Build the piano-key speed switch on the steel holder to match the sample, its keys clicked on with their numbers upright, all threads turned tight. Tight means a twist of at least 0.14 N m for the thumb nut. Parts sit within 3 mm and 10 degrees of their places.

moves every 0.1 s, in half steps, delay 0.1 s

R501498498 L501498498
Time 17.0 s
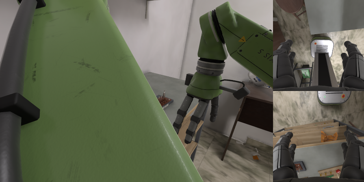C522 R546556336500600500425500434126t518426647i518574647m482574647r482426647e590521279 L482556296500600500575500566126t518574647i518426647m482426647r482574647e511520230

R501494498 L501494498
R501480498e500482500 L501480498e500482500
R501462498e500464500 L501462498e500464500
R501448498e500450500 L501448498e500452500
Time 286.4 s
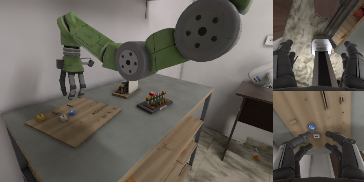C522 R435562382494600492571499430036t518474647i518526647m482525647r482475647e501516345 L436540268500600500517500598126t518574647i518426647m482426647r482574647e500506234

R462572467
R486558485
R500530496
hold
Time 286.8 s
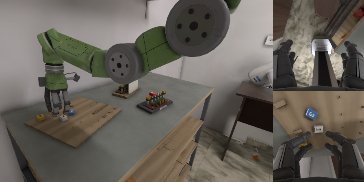C522 R427576377494600493571499430036t518474647i518526647m482525647r482475647e499517343 L436540268500600500517500598126t518574647i518426647m482426647r482574647e500506234

R503500501
hold
R502500499
R502508499
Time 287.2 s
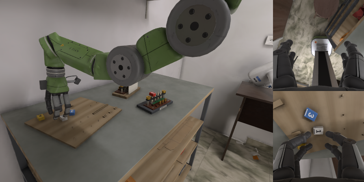C522 R428576377493600493571500430036t518474647i518526647m482525647r482475647e499518343 L436540268500600500517500598126t518574647i518426647m482426647r482574647e500506234

R502518499
R502520499
R502516499
R502510499
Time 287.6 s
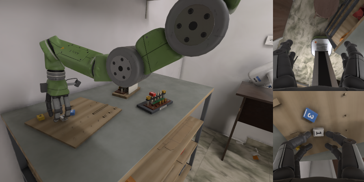C522 R428580377493600493571500430036t518474647i518526647m482525647r482475647e499519343 L436540268500600500517500598126t518574647i518426647m482426647r482574647e500506234

hold
hold
hold
R503502498t500506500i500494500m500494500r500506500
R503504498500498500500t500512500i500489500m500489500r500511500
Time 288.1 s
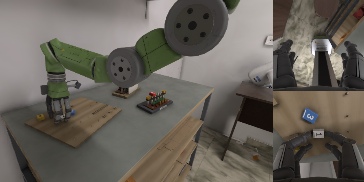C522 R428581377493600493571500430036t518474647i518526647m482525647r482475647e499519343 L436540268500600500517500598126t518574647i518426647m482426647r482574647e500506234

Rt500505498i500493498m500493498r500507498
Rt500514494i500479491m500479491r500521491
Rt500525487i500463480m500467481r500533481
R502494499t500532482i500457473m500462475r500538475
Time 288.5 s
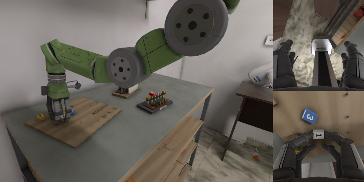C522 R428582377494600493572500431023t518481646i518519646m482509642r482491642e499519343 L436540268500600500517500598126t518574647i518426647m482426647r482574647e500506234

R505472501501504502500i500458474m500472482r500527482
R511448507501514502500t500532483i500457474m500472482r500528482
R530434526500540500500
R550432549500566500500
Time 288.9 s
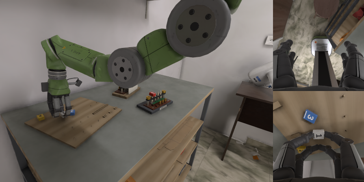C522 R430573379492600494563501422021t518482645i518519645m482505641r482495641e501518343 L436540268500600500517500598126t518574647i518426647m482426647r482574647e500506234

R568444562500580500500
R574458565499584498500
R579470565499586498500
R583474564499586498500
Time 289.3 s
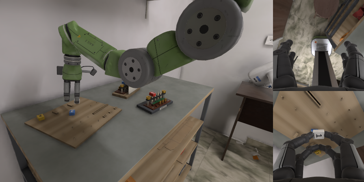C522 R444564393489599500510501400021t518482645i518519645m482505641r482495641e509520345 L436540268500600500517500598126t518574647i518426647m482426647r482574647e500506234

R589480563499586498500
R595482562499586498500
R601486558500588500500
R605486558502588499500
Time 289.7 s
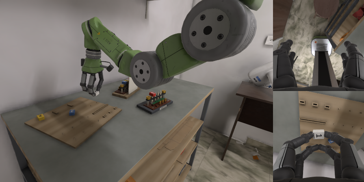C522 R463560406490599505451500413021t518482645i518519645m482505641r482495641e517522347 L436540268500600500517500598126t518574647i518426647m482426647r482574647e500506234

R611490552499586498500
R612490550499586498500
R616494545499586498500
R617496539501586497500
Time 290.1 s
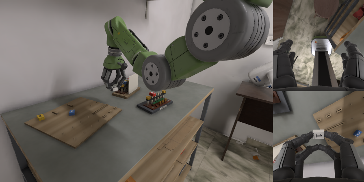C522 R483559415494599509413499450021t518482645i518519645m482505641r482495641e524523348 L436540268500600500517500598126t518574647i518426647m482426647r482574647e500506234

R617498532501586497500
R617498528499586498500
R618500522500586500500
R616502519502584499500
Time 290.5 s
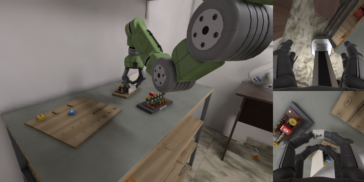C522 R507558422500600510400499509021t518482645i518519645m482505641r482495641e531525348 L436540268500600500517500598126t518574647i518426647m482426647r482574647e500506234

R612506512501582497500
R600508507499576498500
R578512502499560498500
R551514500499542498500
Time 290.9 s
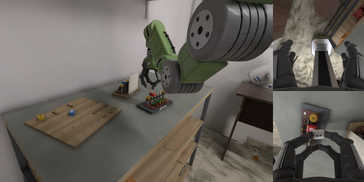C522 R529560425505600508421499561021t518482645i518519645m482505641r482495641e536526349 L436540268500600500517500598126t518574647i518426647m482426647r482574647e500506234

R527510498502520499500
R511502498502506499500
hold
hold
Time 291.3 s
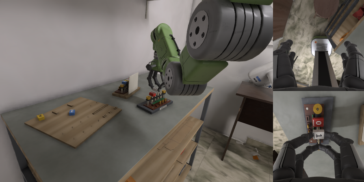C522 R534562425507599507430500571021t518482645i518519645m482505641r482495641e537527349 L436540268500600500517500598126t518574647i518426647m482426647r482574647e500506234

R500506496502500499500
R499514494
R499514494502500499500
R498508497i500456473m500472481
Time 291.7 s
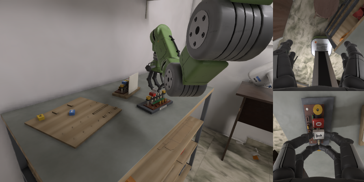C522 R533564424508599508430500571021t518482645i518519645m482505641r482495641e537528347 L436540268500600500517500598126t518574647i518426647m482426647r482574647e500506234

R501508497
R502508499
hold
hold
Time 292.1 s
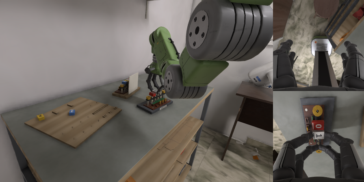C522 R533565425508599509430499571021t518482645i518519645m482505641r482495641e537529347 L436540268500600500517500598126t518574647i518426647m482426647r482574647e500506234

hold
R502496496
R502492496
R503494498495500503500
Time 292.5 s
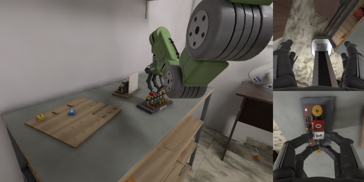C522 R533565424508599508430500571021t518482645i518519645m482505641r482495641e537529347 L436540268500600500517500598126t518574647i518426647m482426647r482574647e500506234

R504498500491500508500
R504500500492500507500
R503502498
R502504499
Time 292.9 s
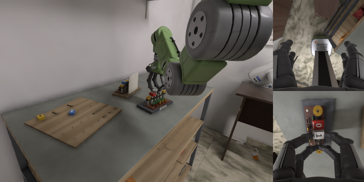C522 R533565425504600504430500571021t518482645i518519645m482505641r482495641e537527350 L436540268500600500517500598126t518574647i518426647m482426647r482574647e500506234

R501506497
R501504497
hold
hold
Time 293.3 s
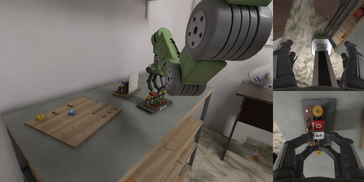C522 R533566425504600504430500571021t518482645i518519645m482505641r482495641e537528349 L436540268500600500517500598126t518574647i518426647m482426647r482574647e500506234

R502506499
R502514499
R502516496
R501516495
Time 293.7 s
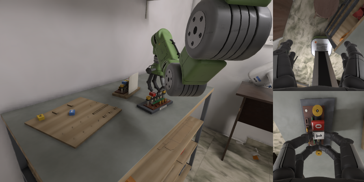C522 R533567425504600504430500571021t518482645i518519645m482505641r482495641e537528349 L436540268500600500517500598126t518574647i518426647m482426647r482574647e500506234

R501518495
R502518496
hold
hold
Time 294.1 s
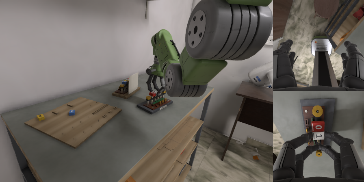C522 R533568425503600504430499571021t518482645i518519645m482505641r482495641e537529349 L436540267500600500517500598126t518574647i518426647m482426647r482574647e500506234

R502508496
R502502496
R502496496
R501488497
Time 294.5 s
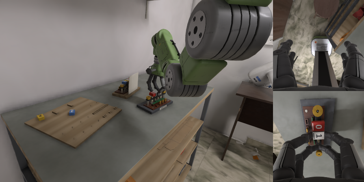C522 R533568425504600504430500571021t518482645i518519645m482505641r482495641e537528349 L436540268500600500517500598126t518574647i518426647m482426647r482574647e500506234

R501486497
R502486496
R502490496
hold
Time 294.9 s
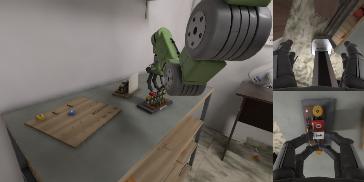C522 R533566425504600504430500571021t518482645i518519646m482505641r482495641e537528349 L436540268500600500517500598126t518574647i518426647m482426647r482574647e500506234

hold
hold
R501498497t500516494i500475489m500484492r500515492
R501504497t500500499i500499500m500499500r500501500
